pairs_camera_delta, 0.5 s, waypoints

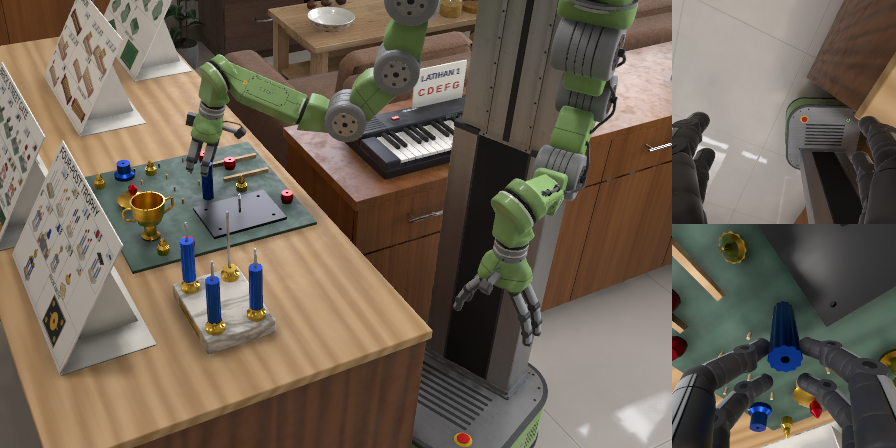R -333 -145 2074, -26 77 58, -11 57 -81, 24, tips 18 -19 147, 18 21 147, -18 20 146, -18 -18 146. L 302 175 1589, -4 81 58, -78 -39 49, 126, tips 18 74 147, 18 -74 147, -18 -74 147, -18 74 147. Base. Camera 1956, 4 -82 -58

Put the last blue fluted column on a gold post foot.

R: position x=+0 y=+0 z=+0 grip=+2 thumb thumb_x=+0 thumb_y=-1 thumb_z=-1 index index_x=+0 index_y=+0 index_z=+0 middle middle_x=+0 middle_y=-7 middle_z=+0 ring ring_x=+0 ring_y=+9 ring_z=+0 | L: position x=+0 y=+0 z=+0 rotation rx=+0.0 ry=+0.0 rz=+0.0 | base forward=+0 left=+0 turn_left=+0.0
